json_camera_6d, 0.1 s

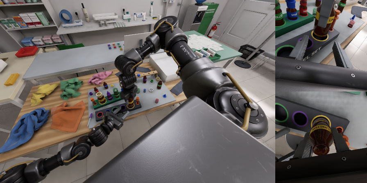R -53 63 641, 0 63 78, 64 -60 48, 46. L -94 131 615, 49 -44 76, 86 40 -33, 57. Base. Head -36 51. Camera 636, 0 -63 -78
{"right": {"position": [-0.053, 0.063, 0.641], "rotation": [-0.764, -0.504, 0.403, 0.645, -0.595, 0.479], "gripper": 0.046}, "left": {"position": [-0.094, 0.131, 0.615], "rotation": [0.160, -0.807, -0.569, 0.857, 0.400, -0.326], "gripper": 0.057}, "base": [0.000, 0.000, 0.000], "head": [-0.627, 0.890]}

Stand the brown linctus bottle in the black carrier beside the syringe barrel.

{"right": {"position": [-0.053, 0.065, 0.642], "rotation": [-0.765, -0.504, 0.401, 0.644, -0.596, 0.480], "gripper": 0.040}, "left": {"position": [-0.094, 0.131, 0.615], "rotation": [0.160, -0.806, -0.569, 0.857, 0.400, -0.325], "gripper": 0.057}, "base": [0.000, 0.000, 0.000], "head": [-0.626, 0.890]}
